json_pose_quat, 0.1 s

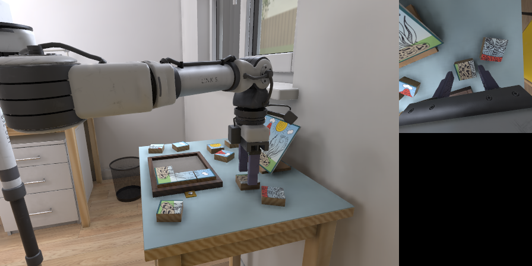R 751 -217 772, 0 0 -100, -18 -98 0, 58. Base. Camera 504 -657 1013, 27 92 -28, 96 -29 -2
{"arm": {"position": [0.751, -0.217, 0.772], "rotation": [0.000, -0.996, 0.089, 0.000], "gripper": 0.058}, "base": [0.000, 0.000, 0.000]}

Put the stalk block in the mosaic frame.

{"arm": {"position": [0.751, -0.218, 0.764], "rotation": [0.000, -0.996, 0.089, -0.001]}}
